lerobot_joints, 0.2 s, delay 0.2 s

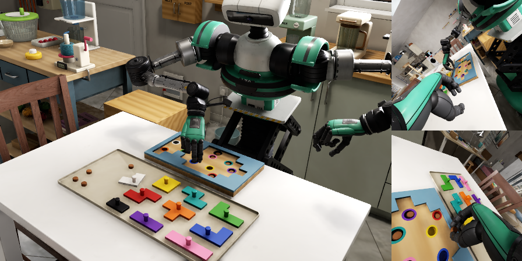R joints 80 41 -81 124 42 -73 57, 457 -9 70, 0 0 -100, 89 46 0, 11, tips 14 33 125, 24 56 126, 7 60 126, -10 41 62, -21 40 57. L joints 87 115 -81 116 148 -75 -89, 322 365 164, 6 -28 -96, -18 94 -28, 26, tips 15 -26 124, 23 -67 125, 6 -67 125, -10 -40 67, -21 -39 60. Torso joints 174. Base. Camera 1394 571 737, -75 -47 -46, -55 84 3
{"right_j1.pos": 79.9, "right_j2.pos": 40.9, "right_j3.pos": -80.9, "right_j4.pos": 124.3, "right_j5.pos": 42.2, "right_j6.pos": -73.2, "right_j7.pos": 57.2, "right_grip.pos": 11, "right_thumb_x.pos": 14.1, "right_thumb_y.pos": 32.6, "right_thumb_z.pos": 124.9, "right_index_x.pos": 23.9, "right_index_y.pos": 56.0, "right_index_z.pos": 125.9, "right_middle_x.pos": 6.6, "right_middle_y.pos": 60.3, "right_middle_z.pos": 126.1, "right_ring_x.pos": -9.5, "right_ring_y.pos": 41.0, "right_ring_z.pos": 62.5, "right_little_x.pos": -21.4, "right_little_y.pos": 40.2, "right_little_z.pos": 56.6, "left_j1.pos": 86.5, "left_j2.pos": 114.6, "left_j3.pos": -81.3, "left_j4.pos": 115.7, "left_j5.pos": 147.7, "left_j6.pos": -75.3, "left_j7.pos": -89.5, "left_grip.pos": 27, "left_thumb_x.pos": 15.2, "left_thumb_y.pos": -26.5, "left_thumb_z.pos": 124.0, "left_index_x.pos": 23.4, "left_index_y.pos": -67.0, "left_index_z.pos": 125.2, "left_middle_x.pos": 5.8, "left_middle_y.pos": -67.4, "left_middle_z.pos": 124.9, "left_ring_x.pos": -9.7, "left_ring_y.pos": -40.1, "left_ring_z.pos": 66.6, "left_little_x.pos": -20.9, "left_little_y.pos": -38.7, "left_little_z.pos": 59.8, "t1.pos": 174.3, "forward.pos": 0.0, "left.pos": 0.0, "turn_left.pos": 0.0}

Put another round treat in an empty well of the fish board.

{"right_j1.pos": 77.4, "right_j2.pos": 36.1, "right_j3.pos": -84.3, "right_j4.pos": 127.0, "right_j5.pos": 35.7, "right_j6.pos": -76.9, "right_j7.pos": 63.4, "right_grip.pos": 0, "right_thumb_x.pos": 14.2, "right_thumb_y.pos": 37.0, "right_thumb_z.pos": 123.9, "right_index_x.pos": 23.5, "right_index_y.pos": 54.3, "right_index_z.pos": 125.3, "right_middle_x.pos": 6.5, "right_middle_y.pos": 58.4, "right_middle_z.pos": 125.4, "right_ring_x.pos": -9.5, "right_ring_y.pos": 41.1, "right_ring_z.pos": 62.4, "right_little_x.pos": -21.3, "right_little_y.pos": 40.2, "right_little_z.pos": 56.5, "left_j1.pos": 86.5, "left_j2.pos": 114.6, "left_j3.pos": -81.3, "left_j4.pos": 115.8, "left_j5.pos": 147.7, "left_j6.pos": -75.3, "left_j7.pos": -89.5, "left_grip.pos": 27, "left_thumb_x.pos": 15.3, "left_thumb_y.pos": -26.2, "left_thumb_z.pos": 124.1, "left_index_x.pos": 23.4, "left_index_y.pos": -67.2, "left_index_z.pos": 125.2, "left_middle_x.pos": 5.8, "left_middle_y.pos": -67.6, "left_middle_z.pos": 124.9, "left_ring_x.pos": -9.8, "left_ring_y.pos": -40.1, "left_ring_z.pos": 66.7, "left_little_x.pos": -20.7, "left_little_y.pos": -38.7, "left_little_z.pos": 59.8, "t1.pos": 174.5, "forward.pos": 0.1, "left.pos": 0.1, "turn_left.pos": 0.0}
